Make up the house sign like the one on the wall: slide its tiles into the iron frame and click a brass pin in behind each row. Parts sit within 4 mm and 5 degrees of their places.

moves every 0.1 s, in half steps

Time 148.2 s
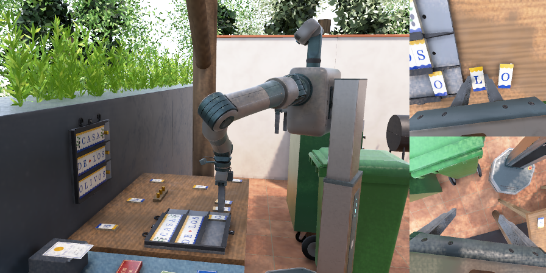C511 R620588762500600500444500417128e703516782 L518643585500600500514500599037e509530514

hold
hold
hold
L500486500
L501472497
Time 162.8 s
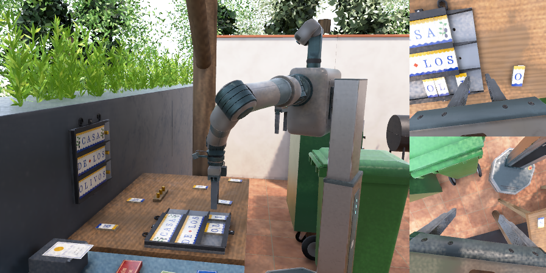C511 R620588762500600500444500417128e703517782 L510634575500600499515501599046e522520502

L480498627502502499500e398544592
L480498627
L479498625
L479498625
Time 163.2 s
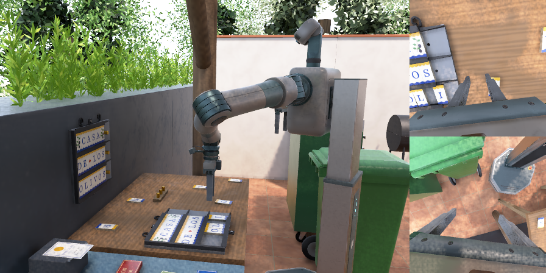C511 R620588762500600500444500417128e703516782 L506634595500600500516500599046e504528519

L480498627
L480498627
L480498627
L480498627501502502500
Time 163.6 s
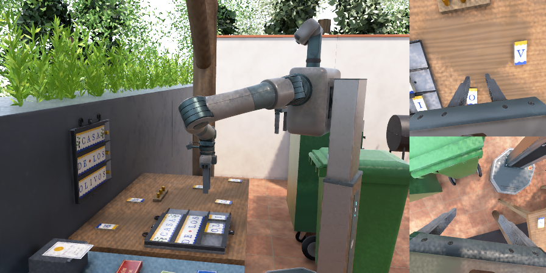C511 R620588763500600500444500417128e703516782 L502634620500600500516500599046e491534539

L479498628e449518628
L479500625
L479504623
L482508613
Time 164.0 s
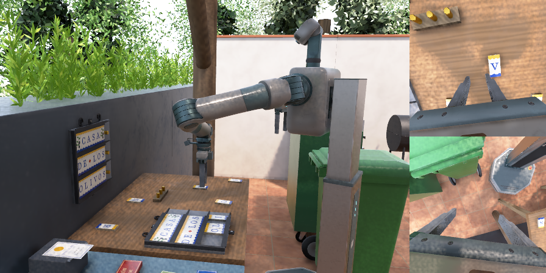C511 R620588763500600500444500417128e703516782 L498634642500600500517500599046e483537561

L485512597
L487512573
L493510549
L497504524
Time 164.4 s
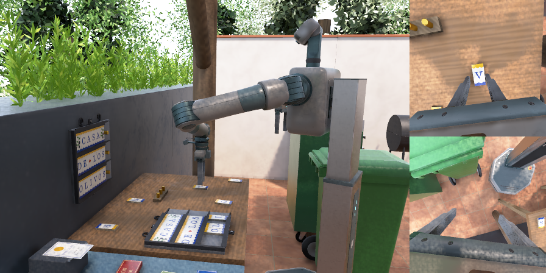C511 R620588763500600500444500417128e703516782 L496636655500600500517500599046e481540576

hold
L500500500
hold
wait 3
L498508496500502500500
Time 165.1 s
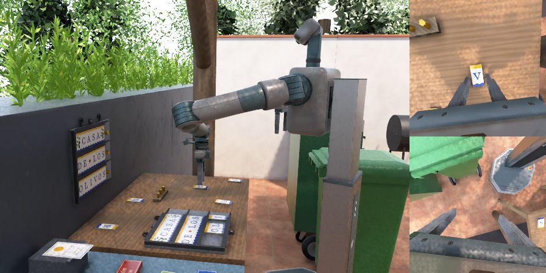C511 R620588763500600500444500417128e703516782 L496637656500600500517500599046e481541577

L495518496
L498528496
L499528498
L501524497
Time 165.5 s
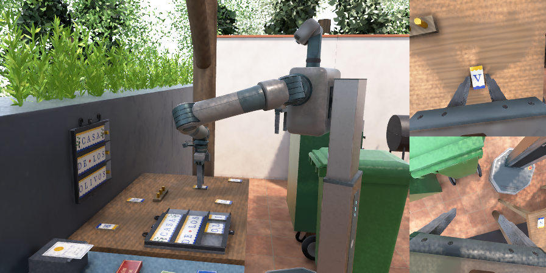C511 R620588763500600500444500417128e703516782 L495641656500600500518500598046e482543577

L499516498
hold
hold
hold
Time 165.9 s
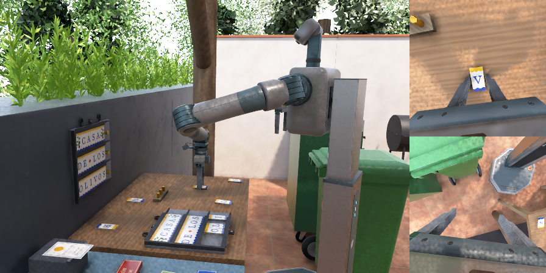C511 R620588763500600500444500417128e703516782 L495643656500600500518500598046e482544578

L502498499500500500460
L501498497500500500460
L501498497500500500463
hold
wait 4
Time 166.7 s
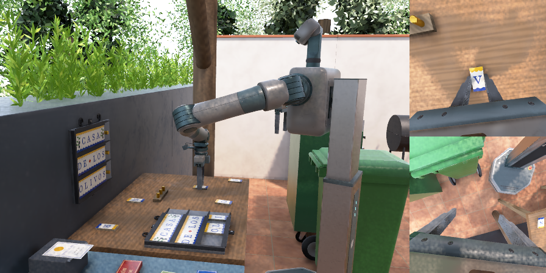C511 R620588763500600500444500417128e703516782 L495643656500600500518500598037e482544578

L502484499
L503468494
L508450473
L513444445
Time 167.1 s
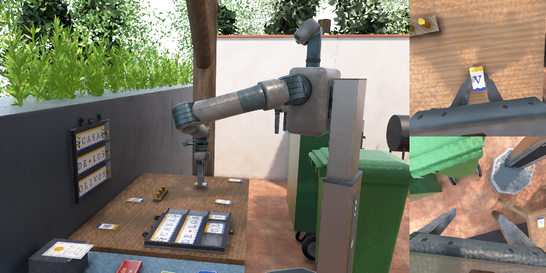C511 R620588763500600500444500417128e703516782 L496637653499600500518500598037e481542576

L521458413
L527478392e515476403
L530494379e524482394
L530498376499498498500e531482390
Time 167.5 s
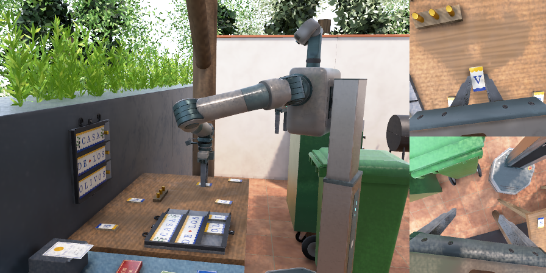C511 R620588762500600500444500417128e703516782 L500633635499600500518500598037e484537559

L532500375e539484388
L532500375e545480386
L532498375
L532498375
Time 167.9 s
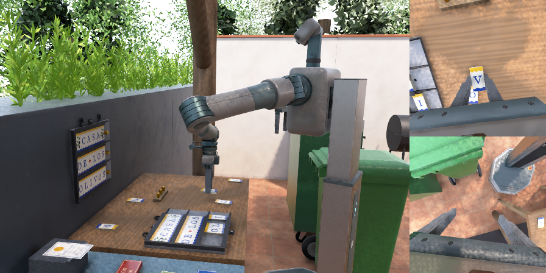C511 R620588763500600500444500417128e703516782 L506634613500600500517500598037e492534538

L531498378500498500500
L531500378
L531502378
L531504381
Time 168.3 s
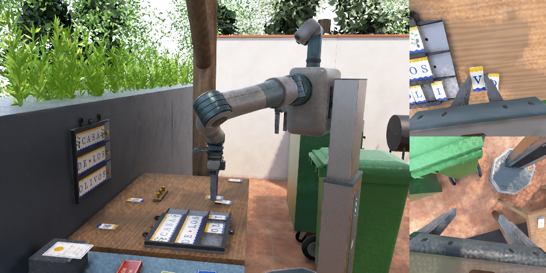C511 R620588762500600500444500417128e703516782 L511634592500600500516500599037e505529518

L529508391
L525514404
L518514429
L513510452497498499500
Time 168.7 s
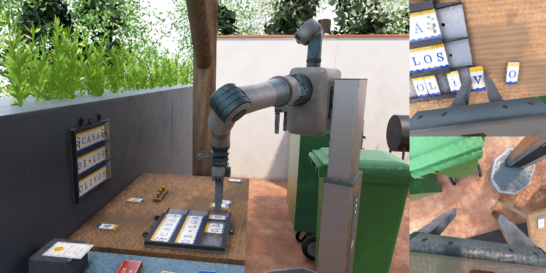C511 R620588762500600500444500417128e703516782 L515636576500600500516500599037e517523505

L507504476
L503500489
L503498496500500500500
hold
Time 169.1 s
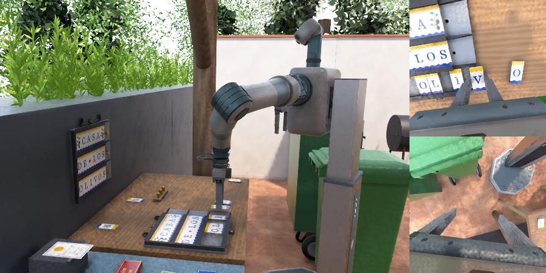C511 R620588762500600500444500417128e703516782 L515637574500600499516501599037e519522504

L502498499
L501500497
L499508494
L499516485
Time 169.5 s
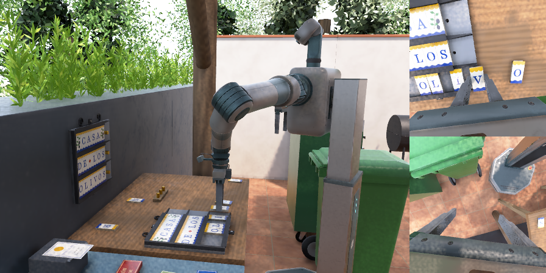C511 R620588762500600500444500417128e703516782 L515637574500600499516500599037e519522504

L497520474
L496516463
L496510455
L495504448501500502500
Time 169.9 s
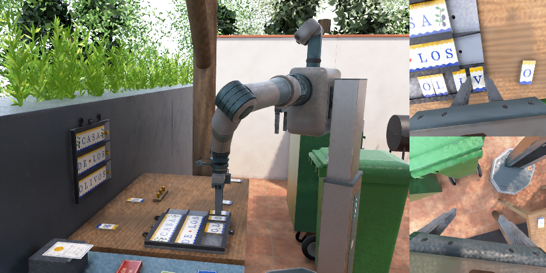C511 R620588762500600500444500417128e703516782 L514640568500600500516500599037e522521502

L493500445
L493498445
L494498455
L496498468500500500510
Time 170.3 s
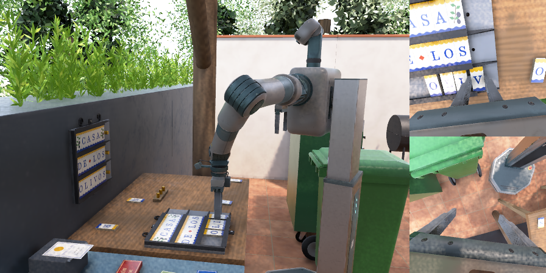C511 R620588762500600500444500417128e703516782 L513640558500600500516500599037e528516497

L497500481500500500509
hold
L501498497
hold
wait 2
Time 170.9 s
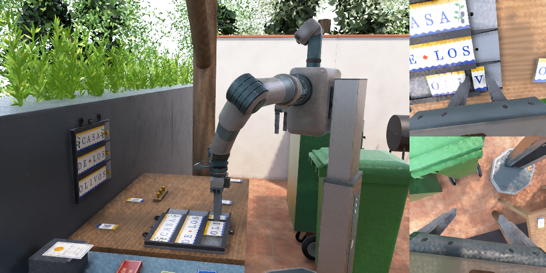C511 R620588762500600500444500417128e703516782 L512640557500600500516500599046e530515496

L502484499e510500492
L503470505e518496490
L506462528e505502497
L513464557500504500500
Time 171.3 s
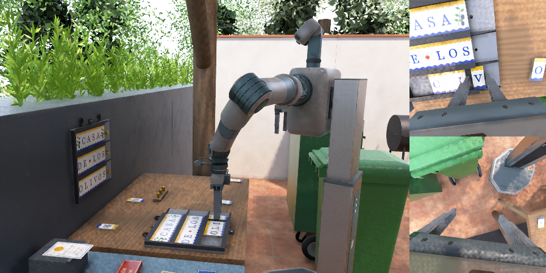C511 R620588762500600500444500417128e703516782 L513637558500600500516500599046e532515495

L518476588500506500500
L522488607500508500500
L525496616500510500500
L525498616500512500500
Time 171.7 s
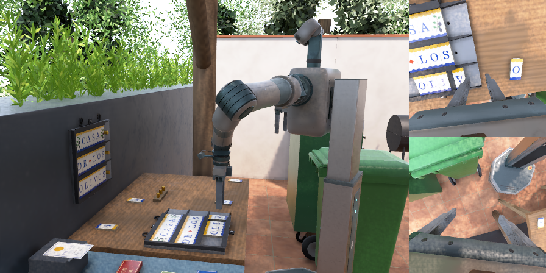C511 R620588763500600500444500417128e703516782 L516634575500600500520500598046e520522503

L525502616500510500500e401558598
L526506614500510500500e402552604
L523510604500510500500e413550604
L519512590502508499500
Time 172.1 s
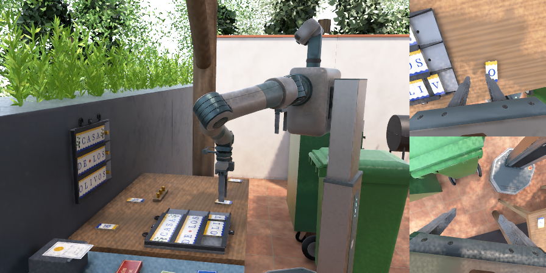C511 R620588762500600500444500417128e703516782 L520635595500600500526500596046e503531521

L515512565502506499500
L510508543500504500500
L505504522
L503502510
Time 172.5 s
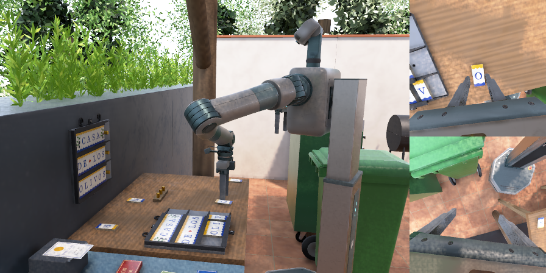C511 R620588763500600500444500417128e703516782 L522636605500600500529500596046e497537531

hold
hold
hold
L499508498502502499500
L498520496502504499500
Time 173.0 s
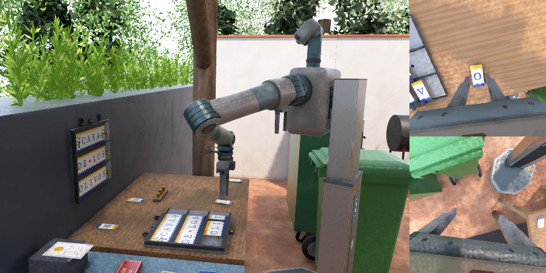C511 R620588762500600500444500417128e703516782 L522637605500600500529500596046e496537531

L498528496
L500528500
L502524499
L502516499
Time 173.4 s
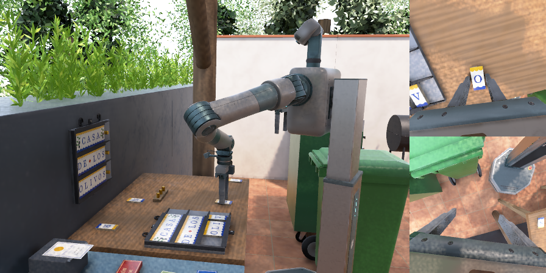C511 R620588762500600500444500417128e703516782 L521642605500600500531500595046e496539532

L502508499
hold
hold
L501500497500500500460
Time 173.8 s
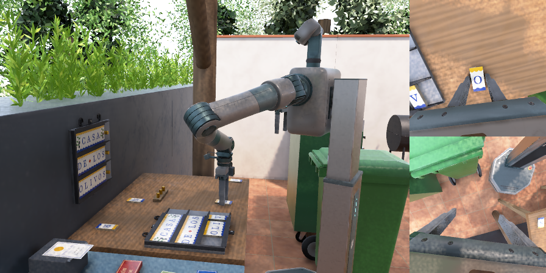C511 R620588762500600500444500417128e703516782 L521643605500600500531500595046e496540532

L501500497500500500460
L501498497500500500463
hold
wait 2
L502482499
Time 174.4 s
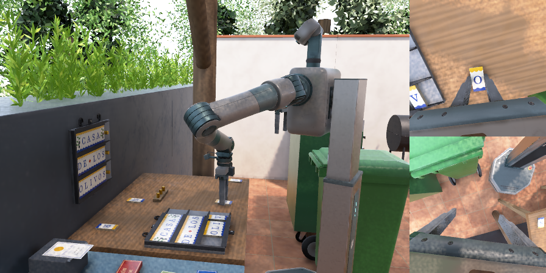C511 R620588762500600500444500417128e703516782 L521643605500600500531500595037e497539532

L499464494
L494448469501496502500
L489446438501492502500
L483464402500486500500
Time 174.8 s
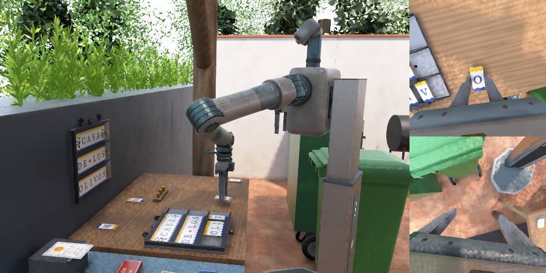C511 R620588763500600500444500417128e703516782 L520636601500600501529500596038e500534525

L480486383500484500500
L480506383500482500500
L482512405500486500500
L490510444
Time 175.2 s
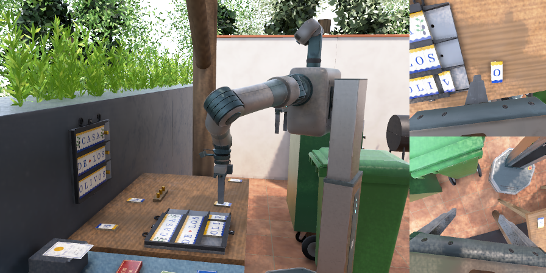C511 R620588762500600500444500417128e703516782 L517635581500600501520499598000e515525508

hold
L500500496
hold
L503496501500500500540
